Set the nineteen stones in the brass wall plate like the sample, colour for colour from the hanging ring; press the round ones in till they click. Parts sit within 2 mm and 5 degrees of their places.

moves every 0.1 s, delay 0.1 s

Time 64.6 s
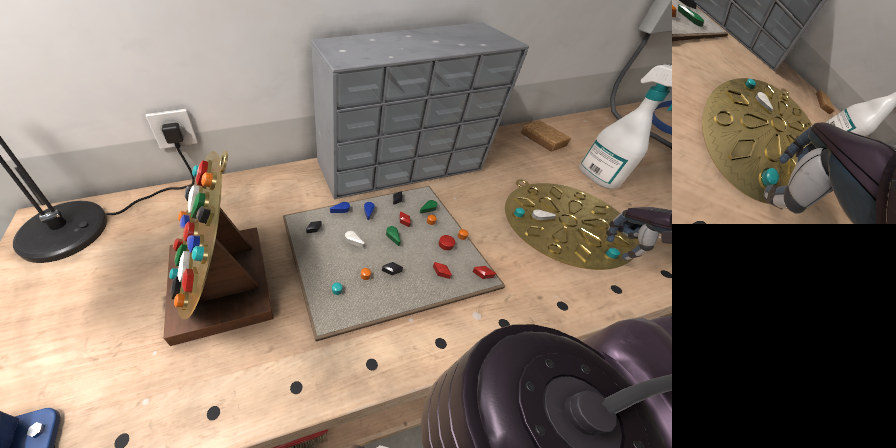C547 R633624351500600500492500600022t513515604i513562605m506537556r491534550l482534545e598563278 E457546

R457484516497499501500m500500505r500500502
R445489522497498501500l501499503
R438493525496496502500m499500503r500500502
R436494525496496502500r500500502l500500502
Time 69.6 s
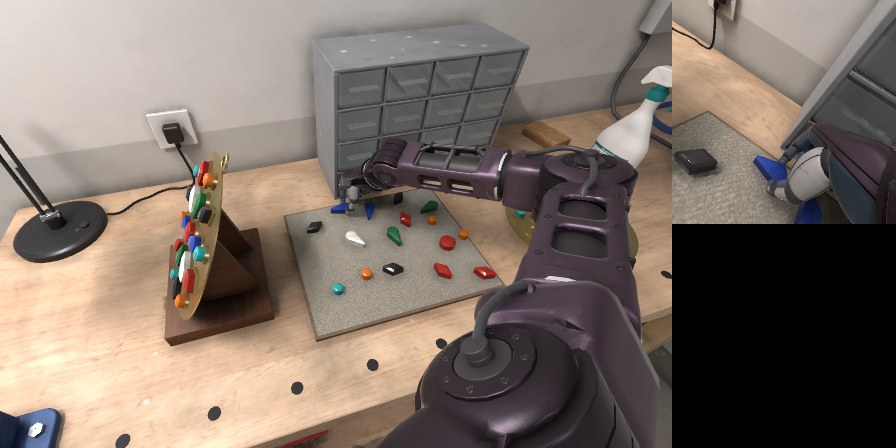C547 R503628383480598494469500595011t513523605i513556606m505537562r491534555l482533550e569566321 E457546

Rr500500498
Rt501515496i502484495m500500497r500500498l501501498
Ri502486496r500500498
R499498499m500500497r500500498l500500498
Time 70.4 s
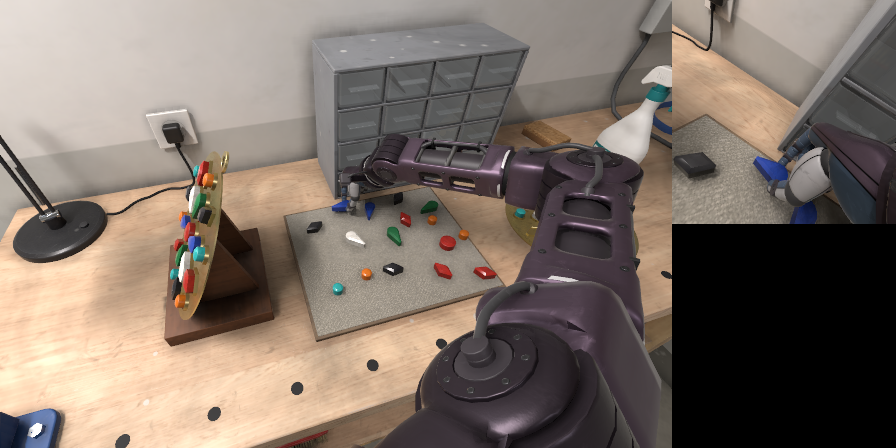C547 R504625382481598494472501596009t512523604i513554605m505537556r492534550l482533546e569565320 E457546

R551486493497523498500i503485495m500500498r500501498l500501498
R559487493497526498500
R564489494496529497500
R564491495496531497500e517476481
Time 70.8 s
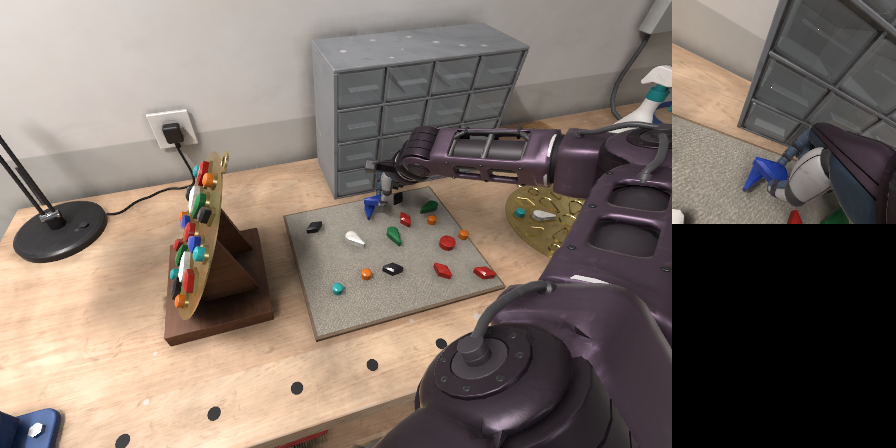C547 R525620380482598496504504600009t512523604i514554605m505537554r492535548l482534544e577555314 E457546

R562493496496532497500t502515496m500501499r500501499l500501499
R560494496497533497500
R559497495497534496500
R557499494498535495500
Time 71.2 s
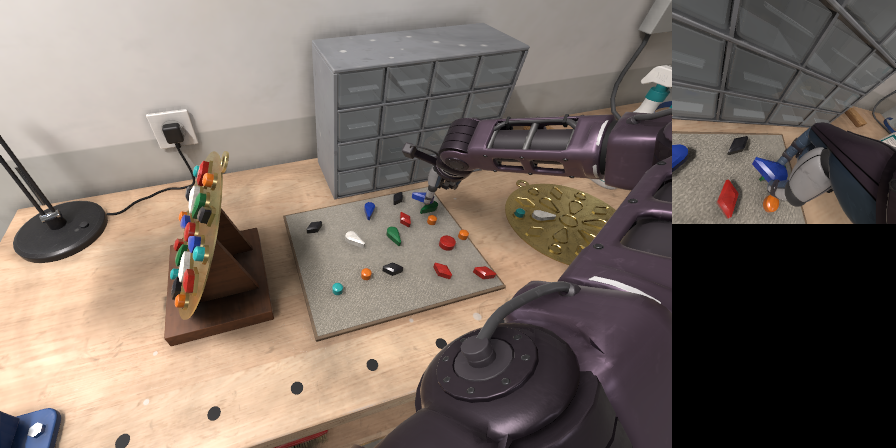C547 R550617379484599499547508588010t512524604i514554605m505538553r492536547l481535543e583546308 E457546

R554500492499535494500
R552501491500535494500
R551502490501536494500t503515496i501485495
R550503489502537494500
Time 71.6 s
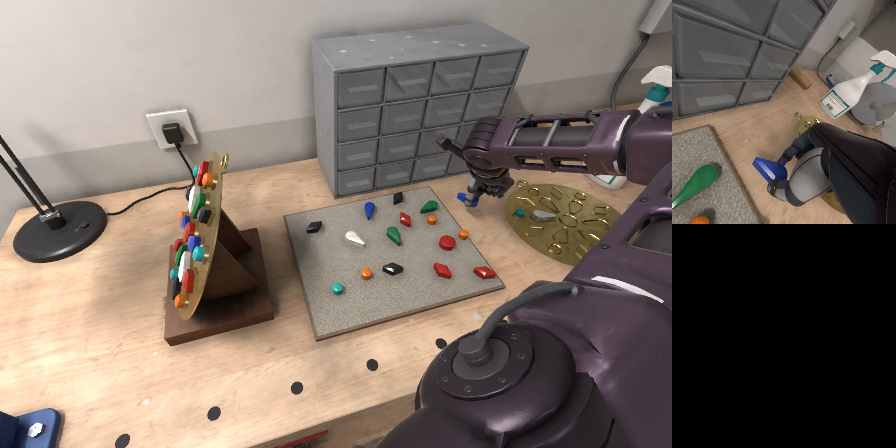C547 R572617376491600504583505556010t512524604i514554605m505538553r492536547l481535543e584543305 E457546

R548505486502537495500
R547505484503537495500
R546505483504537496500e496502506
R545506483505537496500e494502508
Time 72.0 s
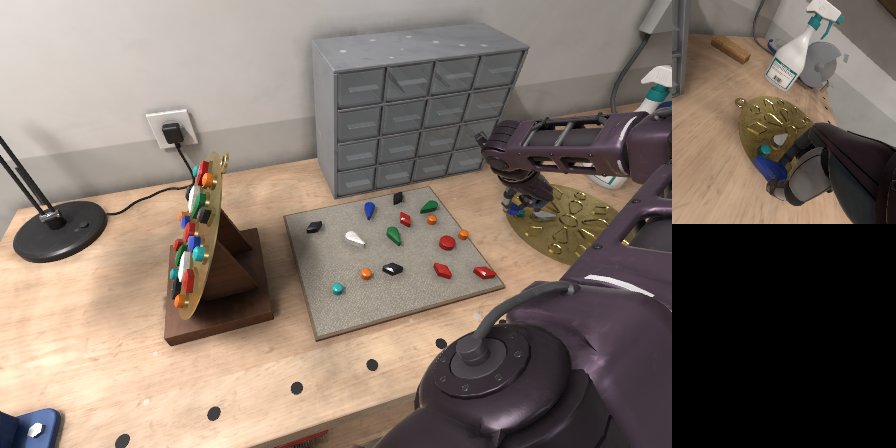C547 R592619371501599510600498509010t513523605i513554605m505538552r492536547l481535543e584544306 E457546

R543506483505537497500e492502510
R539506483506537499500e493506510
R531505486506533500500
R523505489505528500500
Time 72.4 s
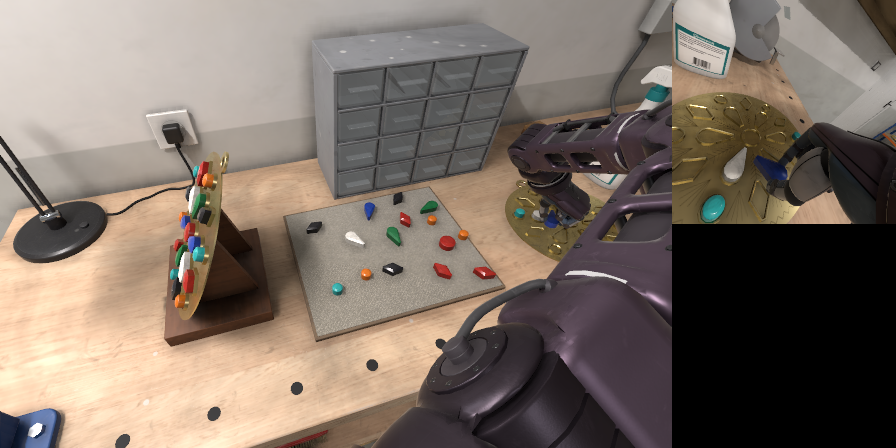C547 R609622364510598515591497458010t513523605i513554605m505538552r492536547l481535543e581544309 E457546

R513504493503520500500
R506502496502513500500
R501501499
hold
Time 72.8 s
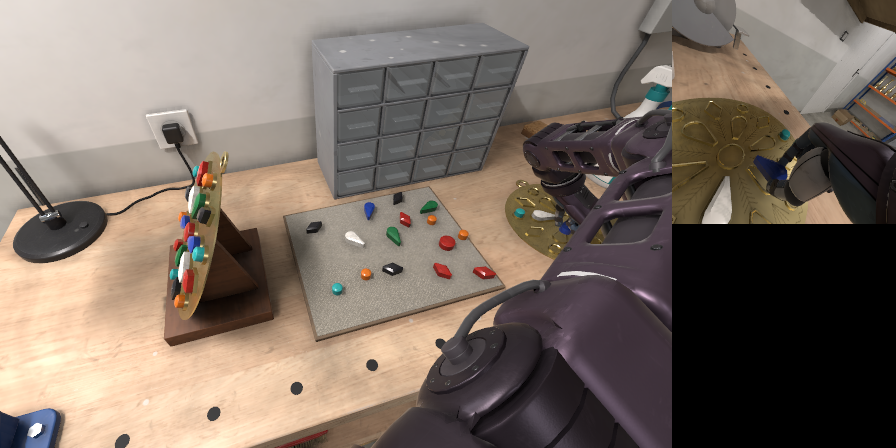C547 R614623362513598516577500437010t513523605i513554605m505538552r492536547l481535543e580548311 E457546

R499499499500500500500
hold
Rt501515495
R499502499500499500500
R499508499500498500500
R499513498500498500500
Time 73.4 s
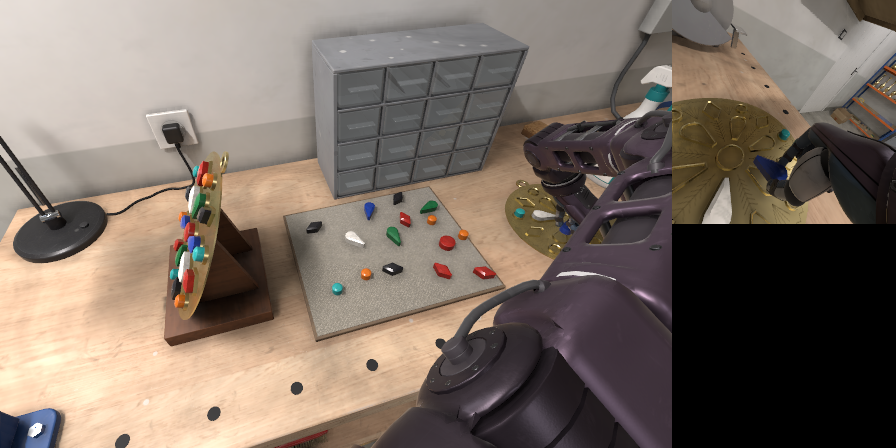C547 R615624362513598516577500437010t513523604i513554605m505538552r492536547l481535543e580549311 E457546

R499513499
R498509499
R497504498
R498501498
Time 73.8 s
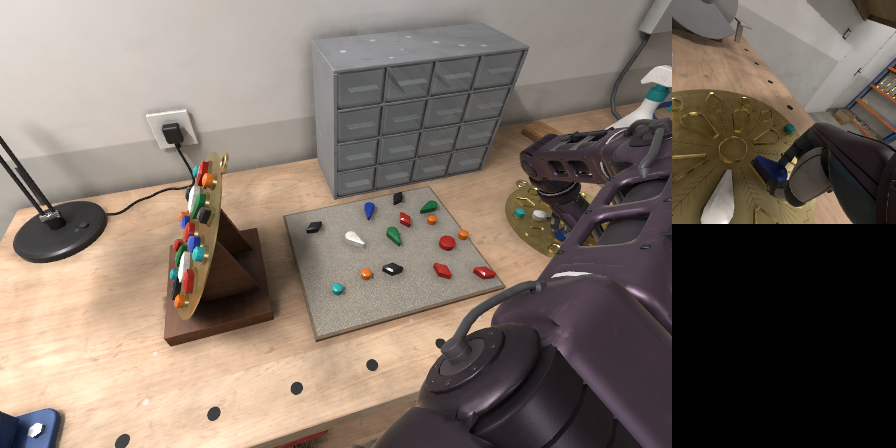C547 R614629362513598516578500438010t513523604i513554605m505538552r492536547l481535543e579551312 E457546

R500500500
R500500501t500515496
R499500500
R499501499
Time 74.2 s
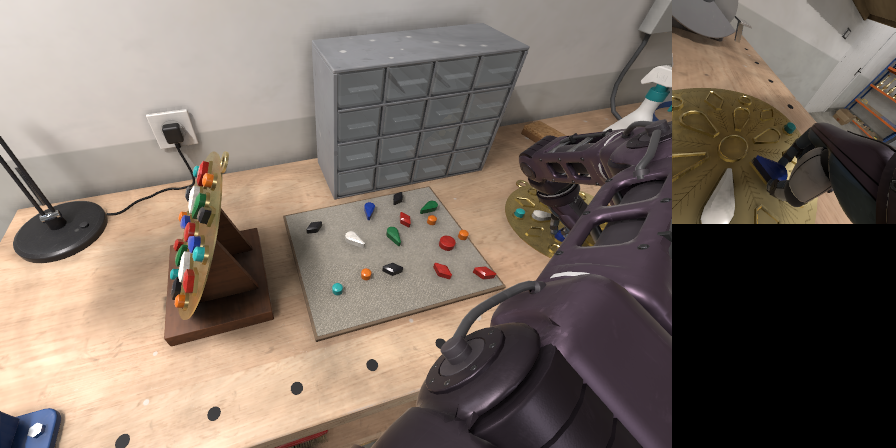C547 R615629362513598516578500438010t513523604i513554605m505538552r492536547l481535543e579552312 E457546

hold
hold
R498499499t500512497i502489497
R498498499t500504499i501496499
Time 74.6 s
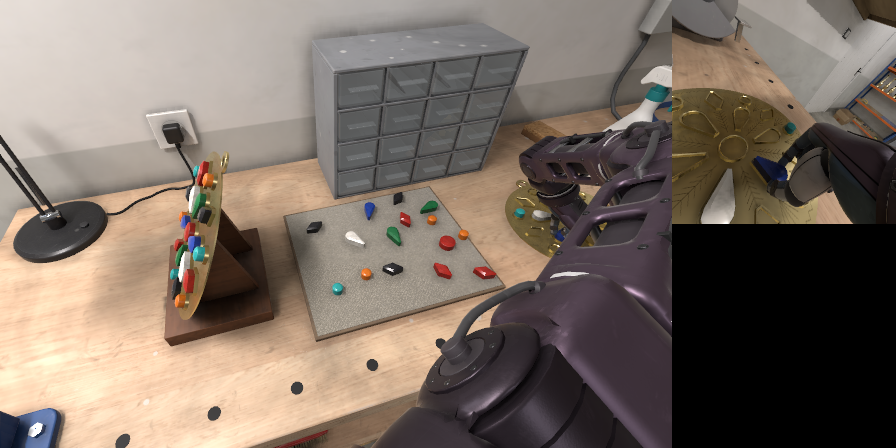C547 R615629362513598516578500438010t512523604i513554605m505538552r492536547l481535543e580552312 E457546

Rt500499500i500501500
R499497499t500497500i500503500
R499490499t500495500i500505500
R498483500500498500500t500491500i500510500m500499504r500500501l500499503
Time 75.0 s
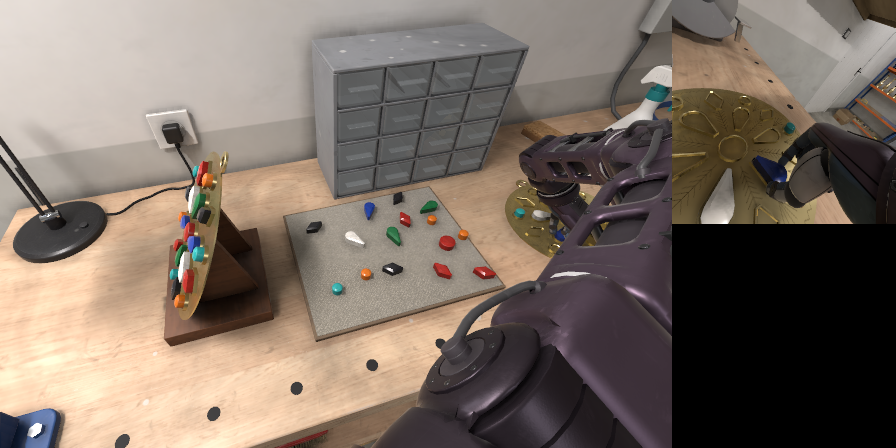C547 R614628362513598516578500438014t512521605i513556605m505538552r492536547l481535543e579551312 E457546

R495479503498491500500t500493500i499508500m500498506r500498505l500499502
R492480505495481500500t500496500m500499507r500499504l501498505
R487484509493473501500i500501500m500500506l500499502e500483497
R484489512492468503500r500500502l501498503
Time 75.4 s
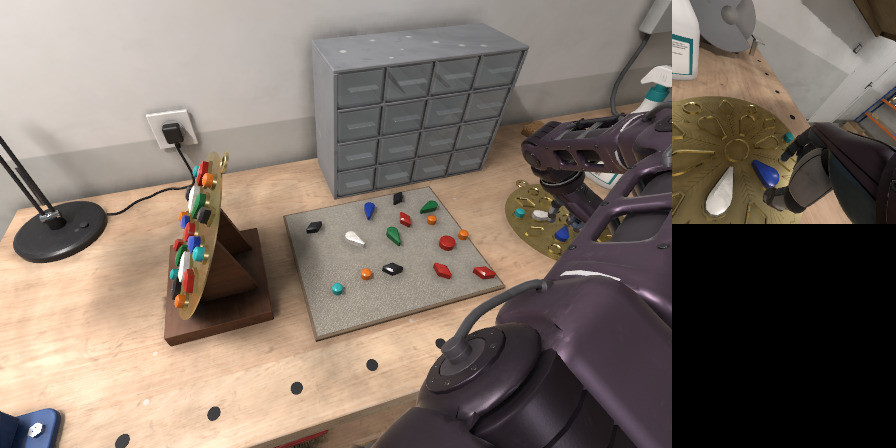C547 R612621363510598514588498452024t512514605i512565606m505536559r492534551l482533546e581546310 E457546

R483492514492466505500t500501500l501499502
R483494513492466506500m500500501r500500502
R485494512494466506500r500500502
R486495510495467506500m500500501l500500501
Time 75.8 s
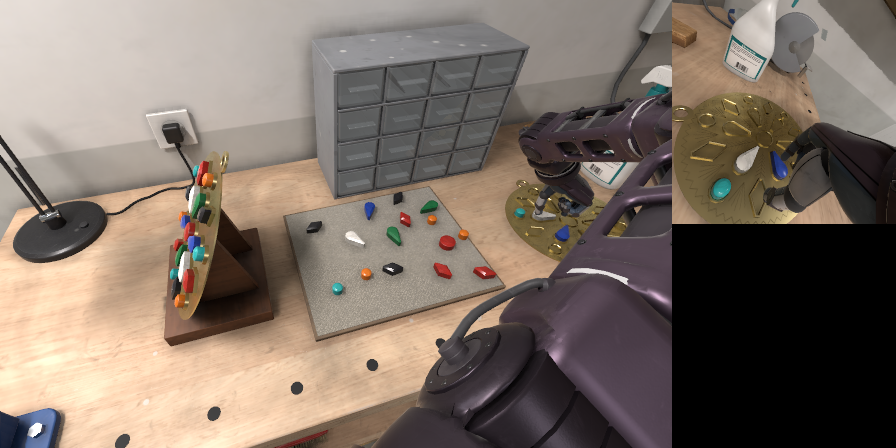C547 R606618368499600505600501497023t512515605i513565606m505537562r492534553l482532549e581540308 E457546

R486495509497467506500r500500502
R486496508498467506500
R485497507499467505500l500501501
R484497506500467504500
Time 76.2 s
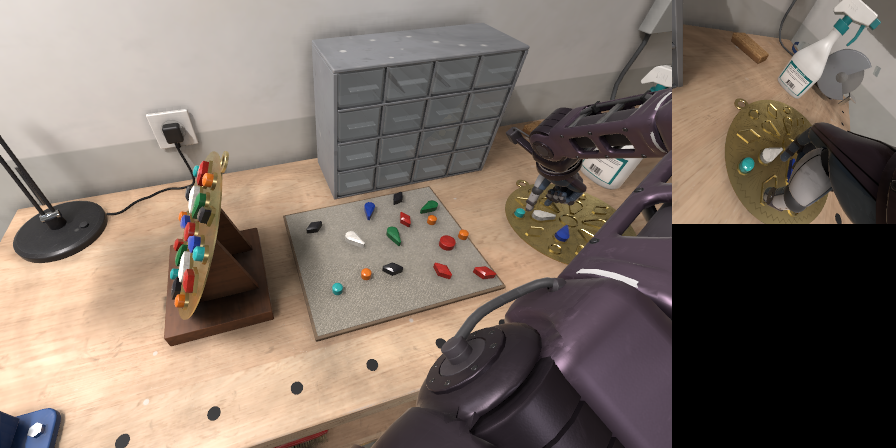C547 R600617372490599498591510541023t512515605i513565606m505537562r492534555l482532549e582536305 E457546

R483498506501468504500
R482499506502469503500r500499500
R481499505503470503500
R479500504504471502500
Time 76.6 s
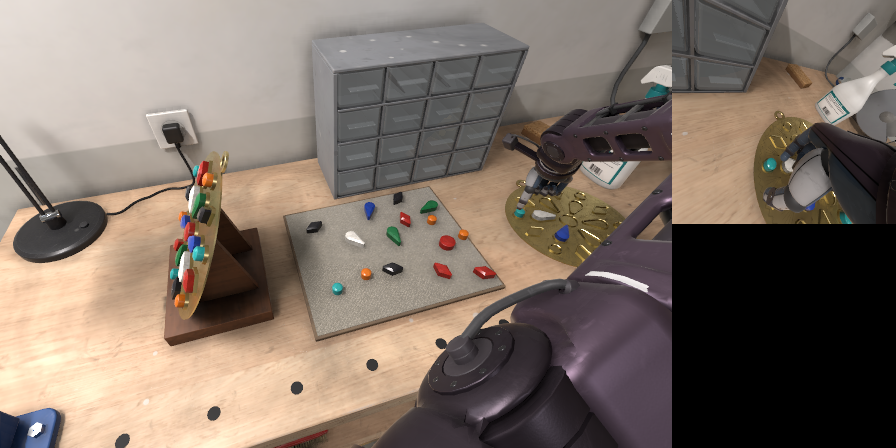C547 R594616375488599494564512576023t512515605i513565606m505537562r492534556l482533550e584534301 E457546

R477500505504471501500
R475501505504471499500
R473502505504472499500
R470503505504473498500
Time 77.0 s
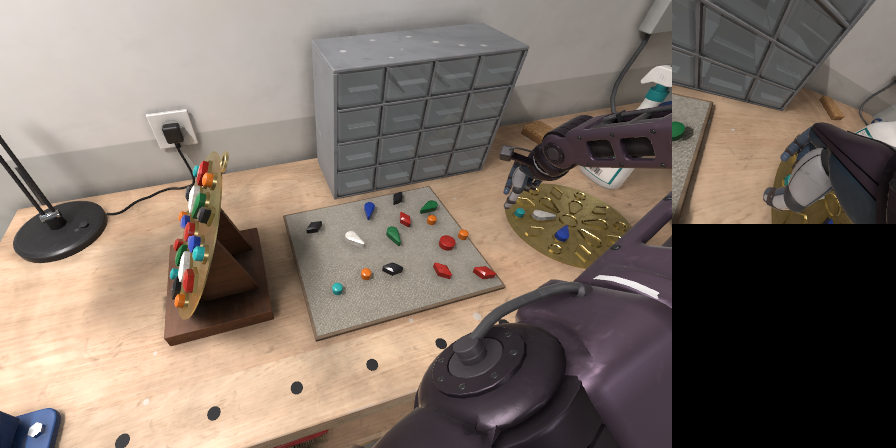C547 R585616377489599495530508595023t512515605i513565606m505537562r492533555l482533550e586535299 E457546

R466503506504473498500
R464503507504472497500
R460504508504472497500
R458506508504472496500
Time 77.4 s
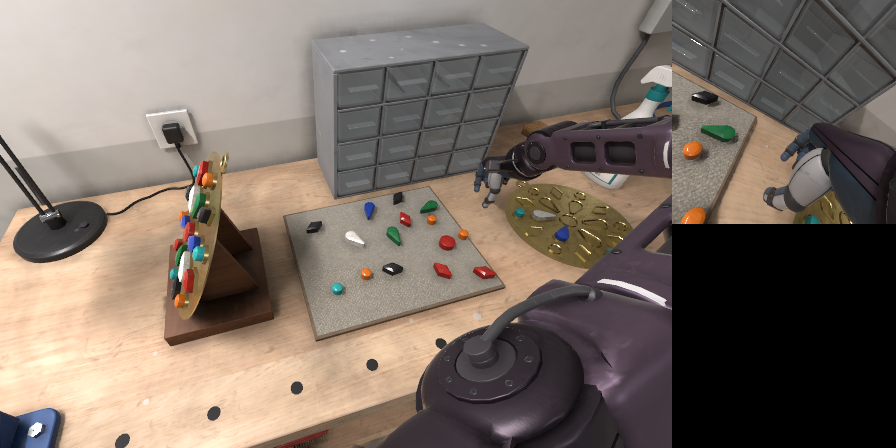C547 R572618380494600497492503600023t512515605i513565606m505537562r492533555l482533550e587540300 E457546

R456507508503473496500
R457507508503474497500
R465506507502478498500
R475506505501483499500
